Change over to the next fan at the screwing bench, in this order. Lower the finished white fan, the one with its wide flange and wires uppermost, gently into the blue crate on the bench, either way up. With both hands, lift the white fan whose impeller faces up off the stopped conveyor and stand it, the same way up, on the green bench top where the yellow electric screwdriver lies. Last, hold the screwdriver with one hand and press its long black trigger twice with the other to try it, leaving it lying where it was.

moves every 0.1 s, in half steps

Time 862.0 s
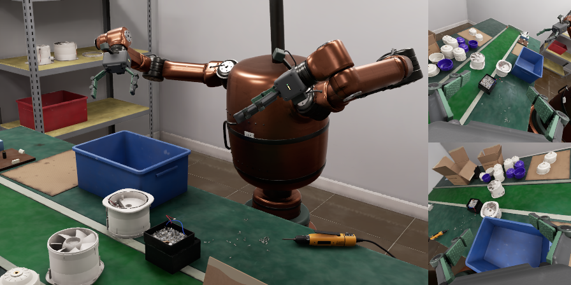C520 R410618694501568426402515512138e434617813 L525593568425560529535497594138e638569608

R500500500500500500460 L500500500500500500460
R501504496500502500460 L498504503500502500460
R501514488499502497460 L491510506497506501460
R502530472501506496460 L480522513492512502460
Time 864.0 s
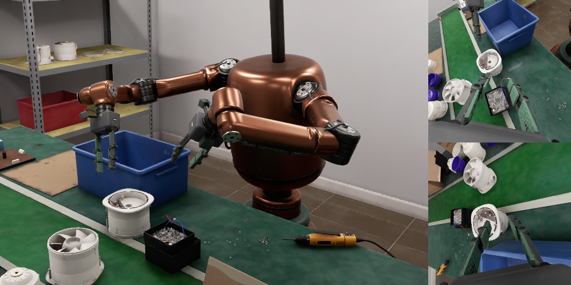C520 R413666641511583446418539542048e429632762 L483639592457577547590538521048e592618581

R506512451535490480500 L433572540475540505500
R505510460530492484500 L433572540473540504500
R504508472522494488500 L433572540473542504500
R502504482513496494500 L435570541475542505500
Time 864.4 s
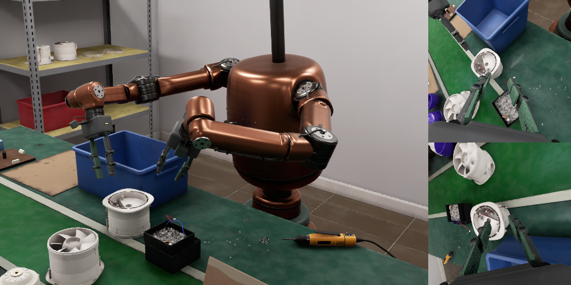C520 R414668635523589461420540545048e434624740 L471652599466583545591541492048e577622583

R501502491507498497500 L435572541475540505500
L436570539475538505500
L440564537477536506500
L448556531479532506500
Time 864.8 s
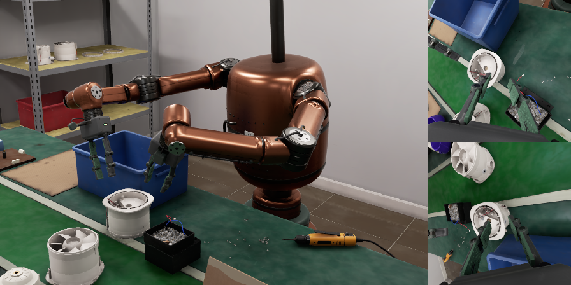C520 R414669634523590463420539545048e435623736 L460664605474588540585540466048e563626586

L463542523483524503500
L476528515489516502500
hold
hold
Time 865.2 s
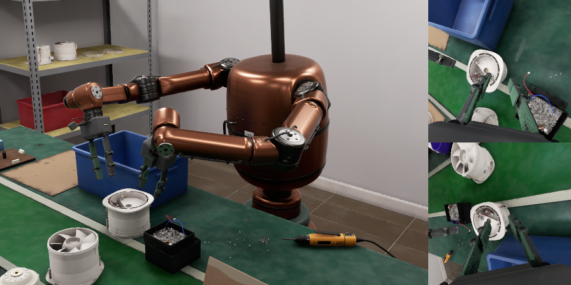C520 R414669634523590463420539545048e435623736 L456668607476590537581539456048e556627588

hold
hold
R503506499 L498506503
R506514499 L496516507500498500500
R512530493 L491530513
